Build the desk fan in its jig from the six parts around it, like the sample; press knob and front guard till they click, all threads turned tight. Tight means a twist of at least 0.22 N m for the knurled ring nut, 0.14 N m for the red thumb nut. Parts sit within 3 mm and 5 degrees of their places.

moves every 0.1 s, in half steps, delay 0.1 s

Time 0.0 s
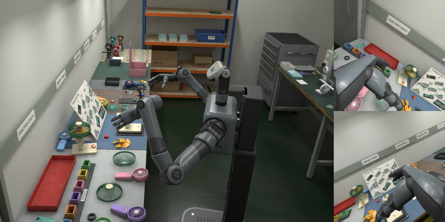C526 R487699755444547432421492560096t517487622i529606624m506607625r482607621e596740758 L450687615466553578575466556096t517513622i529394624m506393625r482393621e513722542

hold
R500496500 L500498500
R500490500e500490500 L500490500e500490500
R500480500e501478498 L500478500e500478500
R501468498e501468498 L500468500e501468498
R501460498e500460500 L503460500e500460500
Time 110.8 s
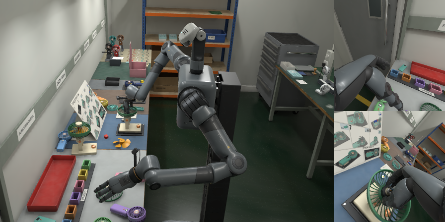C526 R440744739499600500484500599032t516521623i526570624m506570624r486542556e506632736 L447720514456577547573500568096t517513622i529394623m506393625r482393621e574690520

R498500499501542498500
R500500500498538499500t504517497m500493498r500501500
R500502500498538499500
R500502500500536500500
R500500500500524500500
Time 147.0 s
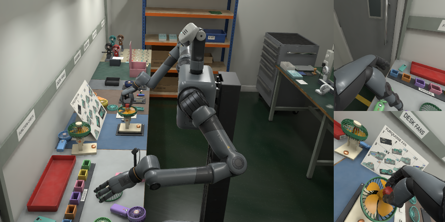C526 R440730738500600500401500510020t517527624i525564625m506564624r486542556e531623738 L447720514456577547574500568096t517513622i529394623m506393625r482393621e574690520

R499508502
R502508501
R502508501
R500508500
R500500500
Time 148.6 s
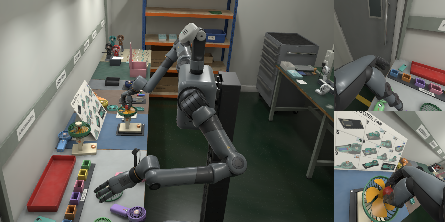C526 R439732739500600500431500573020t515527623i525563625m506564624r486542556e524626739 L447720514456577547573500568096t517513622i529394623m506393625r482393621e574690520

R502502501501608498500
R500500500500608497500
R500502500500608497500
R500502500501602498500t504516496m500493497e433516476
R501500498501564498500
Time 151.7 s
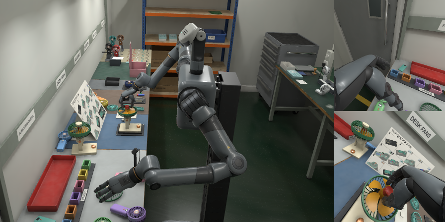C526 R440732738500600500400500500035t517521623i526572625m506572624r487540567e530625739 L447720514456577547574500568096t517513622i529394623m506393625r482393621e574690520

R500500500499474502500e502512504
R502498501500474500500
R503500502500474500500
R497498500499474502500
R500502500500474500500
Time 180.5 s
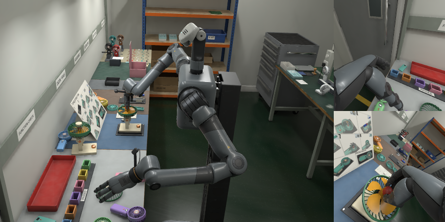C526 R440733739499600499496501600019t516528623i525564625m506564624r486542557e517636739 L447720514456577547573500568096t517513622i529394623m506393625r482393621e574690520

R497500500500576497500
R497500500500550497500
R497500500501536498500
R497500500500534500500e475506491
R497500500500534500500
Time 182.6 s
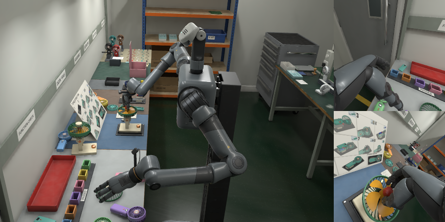C526 R439733739501600500453500588035t517521624i526572625m506573625r487540563e521634740 L447720514456577547574500568096t517513622i529394623m506393625r482393621e574689520

R503500500499392502500
R503500500499392502500
R503500500499394502500
R502500501499394502500
R502500504499394502500
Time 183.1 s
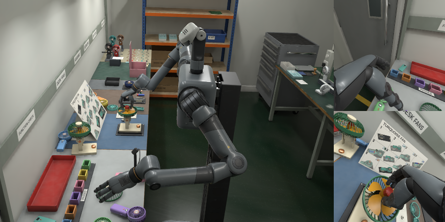C526 R440733738500600501400500508035t517521624i526572625m506573625r487540566e531626739 L447720514456577547574500568096t517513622i529394623m506393625r482393621e574689520

R499498504499394502500
R500498503498394499500
R499500502498394499500
R499500502500394500500
R499500502500392500500
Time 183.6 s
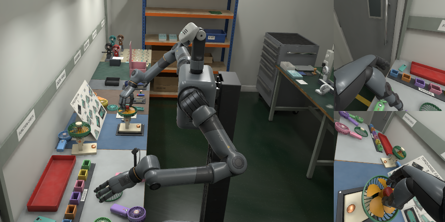C526 R440733738499600500438500421035t517521624i526572625m506573625r487540566e523634740 L447720514456577547574500568096t517513622i529394623m506393625r482393621e574689520

R498498503500392500500
R496498502500394497500
R497498500501394498500e413532466
R496498499501394498500
R496498499501394498500
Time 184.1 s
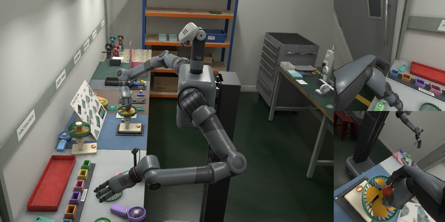C526 R441733739499600500523500403035t517521624i526572625m506573625r487540566e503647735 L447720514456577547573500568096t517513622i529394623m506393625r482393621e574689520

R497498500501400498500
R497498500501438498500
R497498500500478500500
R500500500500496500500
hold
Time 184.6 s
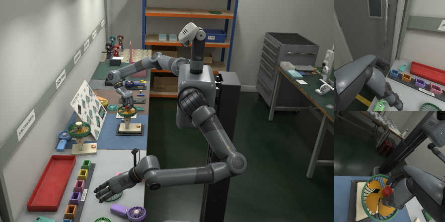C526 R440733739500600500579500439035t517521624i526572625m506573625r487540566e491648729 L447720514456577547573500568096t517513622i529394623m506393625r482393621e574689520

Rt500503500i500498500m500497500
Rt500505500i500496500m500494500
R498500499500502500500i500496500
Rt500504500i500496500m500494500
R500500500500502500500t500504500i500496500m500494500
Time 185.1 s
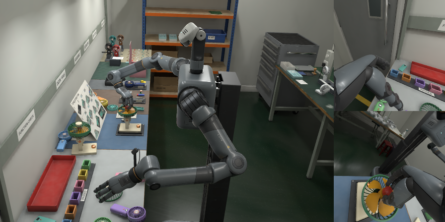C526 R440733739500600500579500438026t517525624i525569625m506568625r487540566e491648728 L447720514456577547574500568096t517513622i529394623m506393625r482393621e574689520

R500500500500502500500t500504500i500496500m500494500
R500500500500502500500t500499500i500495500m500497500
R500500500500502500500t500501500i500499500m500498499
R500500500500502500500t501507498i500498499m500496498r500500499
R499500502500502500500t501514496i500496498m500493497r500500497
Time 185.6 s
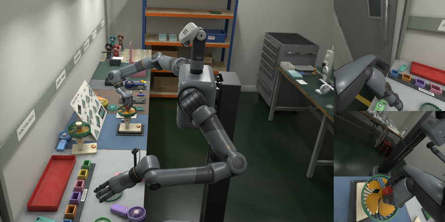C526 R440733739500600500578500437022t517526624i525565625m506564625r487540566e491648729 L447720514456577547574500568096t517513622i529394623m506393625r482393621e574689520

R499500502500510500500t501515496i500495498
R500500500500546500500i500494499m500492497r500500497e519498512
R501500498500584500500r500500497
R501500498500604500500
R501500498500608500500t502515496i499493498m500492497r500500497
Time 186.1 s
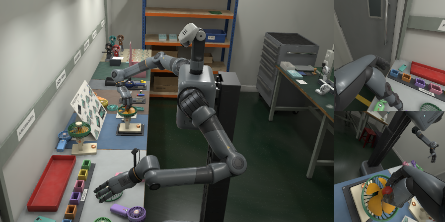C526 R440733739500600500545500410020t517528623i525565625m506563625r487540562e496648731 L447720514456577547574500568096t517513622i529394623m506393625r482393621e574690520

R501500498499608502500r500500497
R501500498499608502500
R500500497499608502500r500501498
R500500497499608502500
R500500497500608500500
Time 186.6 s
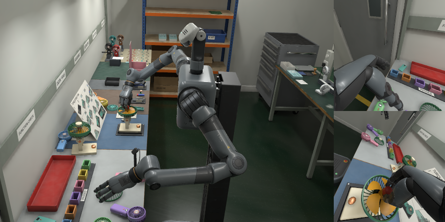C526 R440733739500600500448500415019t517528623i525564624m506563625r487541558e517639739 L447720514456577547574500568096t517513622i529394623m506393625r482393621e574690520

R500500497500606500500r500501498
R500500497500606500500
R498500496500608500500
R498500496502608501500
R497500498502606501500
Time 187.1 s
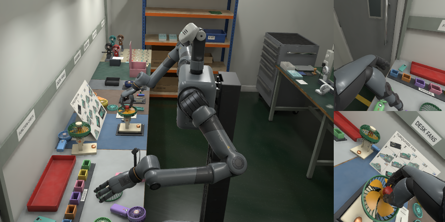C526 R440733739500600499400500498019t517528623i525564624m506563625r486542556e530627739 L447720514456577547574500568096t517513622i529394623m506393625r482393621e574690520

R500502497501606498500
R497502498501606498500
R497500498501608498500
R496500499501608498500
R496502499501606498500
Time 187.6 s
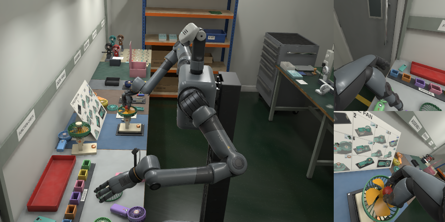C526 R440733739499600499444500583019t517528623i525564624m506563625r486542556e526630740 L447720514456577547573500568096t517513622i529394623m506393625r482393621e574690520

R497500498501598498500
R497500498501562498500
R497500498501522498500
hold
R498500499500500500500
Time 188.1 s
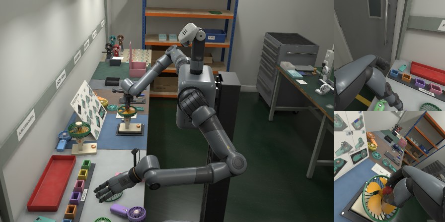C526 R440733739500600500499500600019t516528623i525564624m506563625r486542556e515639739 L447720514456577547573500568096t517513622i529394623m506393625r482393621e574690520

hold
Rt502512497i500495499m500494498r500501500
R498500499500498500500t501504499i500498499m500498499r500501500
Rt500499500i500501500m500501500r500499500
R497500500500498500500t500499500i500501500m500501500r500499500
R497500500500490500500t500498500i500502500m500502500
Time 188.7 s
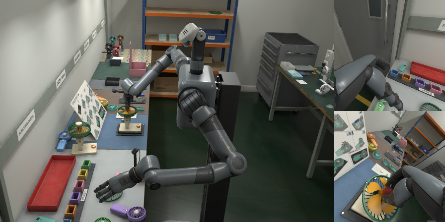C526 R440733739500600500498500600021t516527623i525565624m506564625r486543556e515639739 L447720514456577547574500568096t517513622i529394623m506393625r482393621e574690520

R498500499500456500500t500498500i500503500m500502500
R501500498500418500500t500494500i501506500m500507500r500500502
R503500500499398502500t500495500m500508499r500499505
R503500500499394502500t501497500m500506499r500499505
R503500500499394502500i500502500r500499505
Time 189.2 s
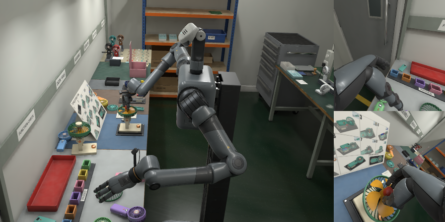C526 R439733739500600500449500586033t516522623i526571624m506571625r487542558e523633740 L447720514456577547574500568096t517513622i529394623m506393625r482393621e574690520

R503500500500400500500m500499500r500499506
R503500500500438500500
R502500501499478502500
R500498500499496502500
R500498500r500500501
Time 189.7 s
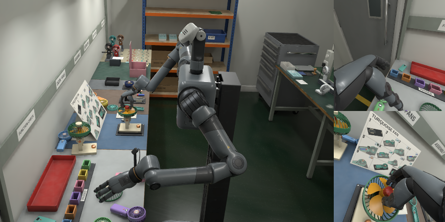C526 R440733738500600500407500536035t517521623i526573624m506572624r487540566e530627739 L447720514456577547574500568096t517513622i529394623m506393625r482393621e574690520

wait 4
R499500502
hold
hold
R500500500
hold
Rt500505500i500496500m500495500
R500500500500502500500
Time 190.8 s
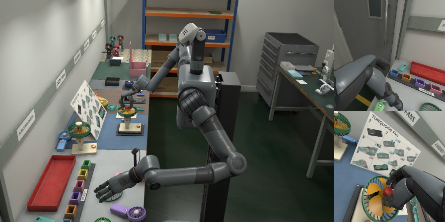C526 R440733739500600500407500535035t517521623i526573624m506572624r487540567e530627739 L447720514456577547574500568096t517513622i529394623m506393625r482393621e574690520

Ri500496500m500495500
R500500500500502500500t500504500i500496500m500495500
Ri500496500m500495500
R500500500500502500500t500499500i500496500m500495500
Rt500498500i500496500m500500499
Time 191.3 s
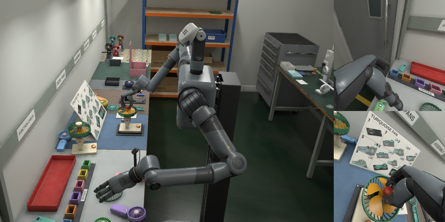C526 R440733739500600500407500537023t517526624i525567624m506565625r487540567e530627739 L447720514456577547574500568096t517513622i529394623m506393625r482393621e574690520

R500500500500502500500i500496500m500501500
Rt500501500i500499500m500499500
R501500498500502500500t501513497i500495498m500493498r500500498
Rt502521495i499492497m500489496r500500497
R500500500500502500500t501517496m500491497
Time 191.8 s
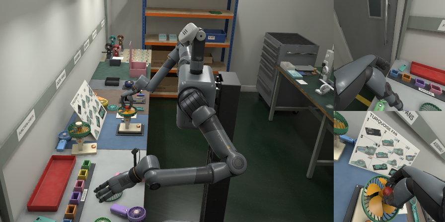C526 R440733739500600500408500538022t517526623i525564625m506564625r487540567e530627739 L447720514456577547574500568096t517513622i529394623m506393625r482393621e574690520

R500498500500508500500t502519494i499491497m500490496r500500497
R500498500500518500500t502522493i499489497m500489495r500500497
R500500500500524500500m500488495r500500497
R500500500500526500500t503524492i499488496m500487494r500500497
R500500500500526500500i499488496r500500497
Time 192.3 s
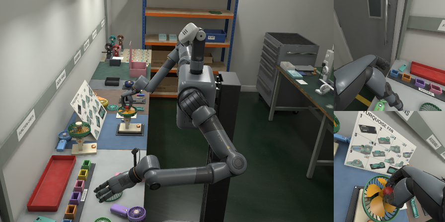C526 R440733738500600500413500549019t516528623i525563624m506563624r487540562e530627739 L447720514456577547574500568096t517513622i529394623m506393625r482393621e574690520

R500500500500526500500t505528490i499486495m500485494
R500500500501526498500t506531488i499485495m500483493r500501498
R502500501501526498500t507532487m500483492r500501498
R502500501500528500500
R502500501500528500500r500501499
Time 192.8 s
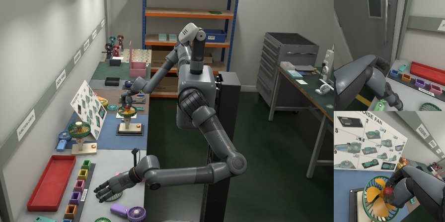C526 R439733738500600500427500568018t514528623i525562624m506563625r487541558e527630740 L447720514456577547573500568096t517513622i529394623m506393625r482393621e574690520

R502500501500522500500
R500500500500516500500
R500500500500512500500t509532488r500501499e488500499
R502500501500510500500
R500500503498510499500
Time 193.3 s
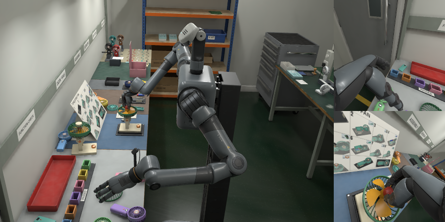C526 R439733738500600500440500580018t513528623i525562624m506563625r487542557e525631740 L447720514456577547574500568096t517513622i529394623m506393625r482393621e574690520

R500500503498510499500
R502500501500510500500
R500500500500510500500t510532487
R500500500500498500500
hold
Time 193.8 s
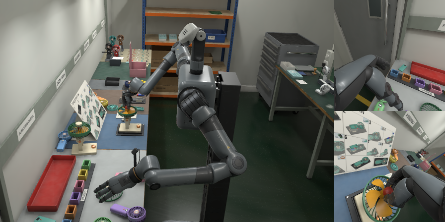C526 R439733738500600500447500585018t514528623i525562624m506563625r486543556e524632740 L447720514456577547574500568096t517513622i529394623m506393625r482393621e574690520

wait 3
Rt507525491i499489496m500487494
Rt503509498i500496499m500495498
Rt500499500i500501500m500501500
Rt500499500
R502500501500502500500t500499500i500502500m500502500
Rt501499500i500502500m500502500
R500500500t501496500i501506500m500506500r500499502
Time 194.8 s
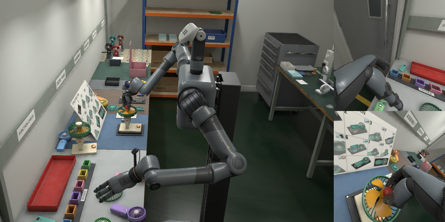C526 R439733739500600500445500583023t514525623i525564625m506565625r486543556e524631740 L447720514456577547574500568096t517513622i529394623m506393625r482393621e574690520

Rt502492500i501511500m500509500r500499505
Rt502494500i501509500m500507500r500497506
Rt501497500r500498506
Rt500501500i500501500r500499505
Rt500501500r500500504
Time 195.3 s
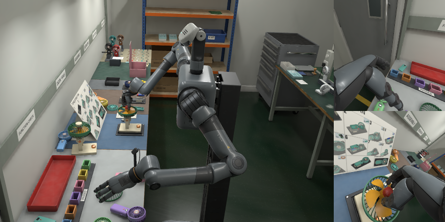C526 R439733739500600500445500583039t517518624i526574625m506574625r487540563e524632740 L447720514456577547574500568096t517513622i529394623m506393625r482393621e574690520

hold
R501500498
hold
Rr500500501
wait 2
R500500500500462500500
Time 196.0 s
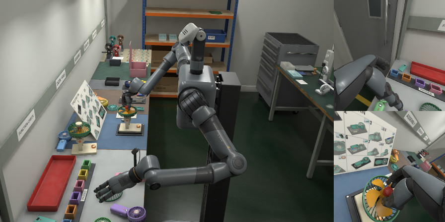C526 R440733738500600500445500583038t517519623i526574625m506574625r487540567e524632740 L447720514456577547574500568096t517513622i529394623m506393625r482393621e574690520

R500498500500424500500
R504498501500410500500
R506496499499414502500
R504486501499444502500
R502476501
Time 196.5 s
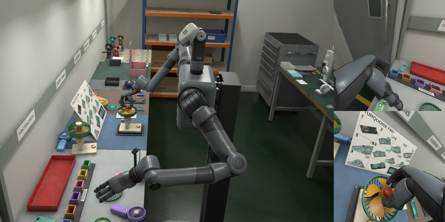C526 R440733738500600500408500539038t517519623i526574625m506574625r487540567e530626739 L447720514456577547574500568096t517513622i529394623m506393625r482393621e574690520

R498470499500496500500
R501474498
R501484498
hold
hold
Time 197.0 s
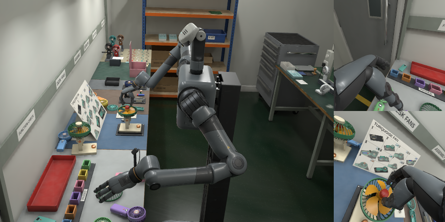C526 R440727738500600500405500530038t517519623i526574625m506574625r487540567e533622738 L447720514456577547574500568096t517513622i529394623m506393625r482393621e574690520

hold
hold
hold
Rt500499500i500501500
Rt500493501i501509502m500491495
Rt500481501i502520502m500475478
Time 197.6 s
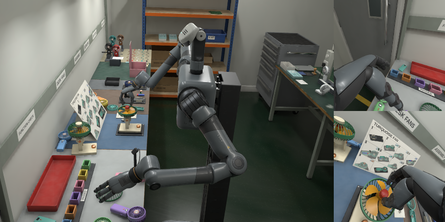C526 R440727738500600500405500530038t517519623i526574625m506574625r487540567e533622738 L447720514456577547574500568096t517513622i529394623m506393625r482393621e574690520

Rt500473499i502526499m500473463
Rt500475497i502522497m500481459
Rm500493475
Rm500498486
hold
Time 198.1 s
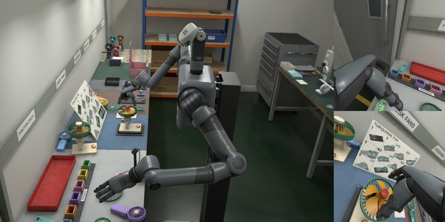C526 R440727738500600500405500530068t516490622i529604624m506544581r487540567e533622738 L447720514456577547574500568096t517513622i529394623m506393625r482393621e574690520

hold
hold
hold
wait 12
R499494479t500511502i499492501
R498488453t501516501i499486501
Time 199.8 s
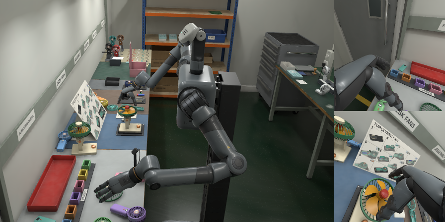C526 R440727738500600500405500530070t516488622i529605624m506544575r487540567e533622738 L447720514456577547574500568096t517513622i529394623m506393625r482393621e574690520

R496490426500498500500t501518496i499485499
R495498408t500514490i499487493
R495506398500498500500t500512485i499487486
R498512398500498500500t500508494i500492495
R498518398t500510500i499490498m500500497r500501498
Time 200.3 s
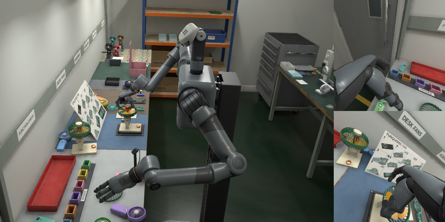C526 R439726716500600500404500529033t517512612i527581615m506544575r487540567e531625739 L447720514456577547574500568096t517513622i529394623m506393625r482393621e574690520

R498520398500498500500t500501497i500499496m500500499r500501500
R498520398t500503499i500497498r500500499e449552501
R498522398t501510497i500491497m500500498r500500498e441558495
R496522396500498500500t500498498i500501497m500500501r500500501e436562491
R497524399t500503499i500497498m500500499r500500499
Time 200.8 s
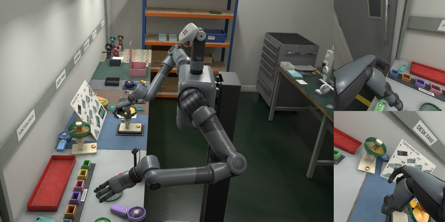C526 R438731690500600500404500528024t517519610i526575613m506544574r487540565e518638740 L447720514456577547574500568096t517513622i529394623m506393625r482393621e574690520

R497524399t499496498i500504497m500500502r500500502
R498526400500498500500t500495499i501504498
R498524400t500495499
R498522398e434568452
R498522398i500501500e434564442
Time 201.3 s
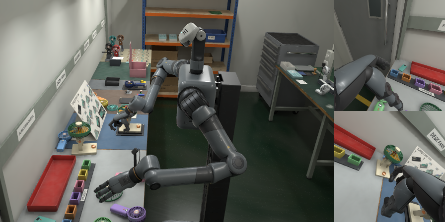C526 R438738660500600500404500527029t517515608i527578609m506544575r487540567e501658732 L447720514456577547573500568096t517513622i529394623m506393625r482393621e574690520

R497522399500498500500e439560435
R497522399e445558430
R497522399500498500500e450554424
R498522398e454548419
R498520398e459542416
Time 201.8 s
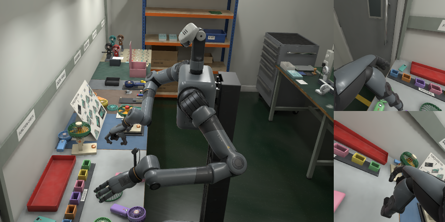C526 R437744636500600500403500526029t517515608i527578609m506544575r487540567e485674714 L447720514456577547573500568096t517513622i529394623m506393625r482393621e574690520

R498520398500498500500e465540410
R498520398e471534410
R497520399e476528406
R495518398e480522404
R498518398499498502500e487518402
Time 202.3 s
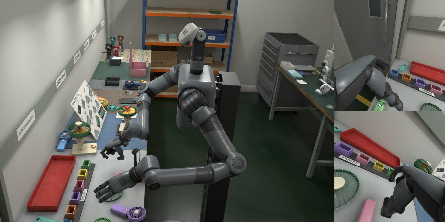C526 R436750605500600500403500525029t517515608i527578609m506544575r487540567e476684690 L447720514456577547573500568096t517513622i529394623m506393625r482393621e574690520

R498516400e493514404
R497514409e500510412
R497514422500498500500e504506422
R498510440e505502441
R499506459e504500458
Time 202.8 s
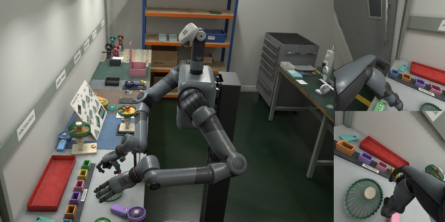C526 R435754581500600501403500523029t517515608i527578609m506544575r487540567e475687665 L447720514456577547573500568096t517513622i529394623m506393625r482393621e574690520

R500504480
hold
hold
hold
hold
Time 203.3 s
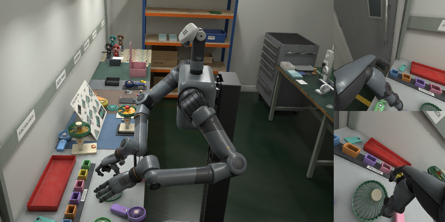C526 R435755577500600500403500523029t517515608i527578609m506544575r487540567e475687659 L447720514456577547574500568096t517513622i529394623m506393625r482393621e574690520

R501516496
R502534491
R503548490
R503552490
R503546492e506498479
